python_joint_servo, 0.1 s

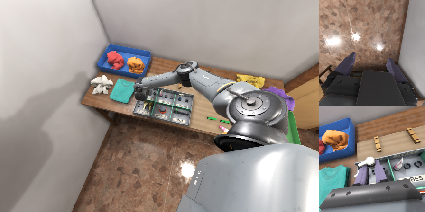R joints 49 41 -79 65 -59 -69 3, 523 -492 134, 21 -73 -65, -97 -23 -6, 22. L joints -17 9 12 118 43 -107 39, 301 400 180, 0 0 -100, 100 0 0, 94. Torso joints 619. Base. Camera 190 -53 931, 21 -38 -90, -87 -48 0
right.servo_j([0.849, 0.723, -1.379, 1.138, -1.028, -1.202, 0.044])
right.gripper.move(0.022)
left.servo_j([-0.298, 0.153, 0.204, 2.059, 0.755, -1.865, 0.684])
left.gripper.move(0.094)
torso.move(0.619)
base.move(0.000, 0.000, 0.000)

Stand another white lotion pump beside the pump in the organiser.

right.servo_j([0.857, 0.616, -1.462, 0.943, -0.872, -1.142, -0.115])
right.gripper.move(0.014)
left.servo_j([-0.297, 0.152, 0.205, 2.058, 0.755, -1.866, 0.683])
